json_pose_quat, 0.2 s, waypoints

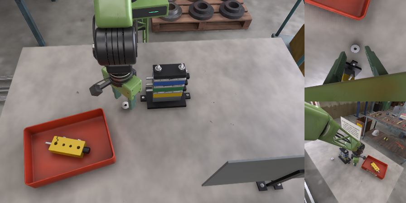R 824 -100 39, 0 0 -100, -79 -62 0, 53. Base. Camera 1205 -108 638, -52 13 -85, 21 98 3
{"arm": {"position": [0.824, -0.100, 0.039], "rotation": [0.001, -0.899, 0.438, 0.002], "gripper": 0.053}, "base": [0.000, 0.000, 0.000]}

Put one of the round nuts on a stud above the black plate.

{"arm": {"position": [0.824, -0.100, 0.023], "rotation": [0.001, -0.899, 0.439, 0.002], "gripper": 0.041}}
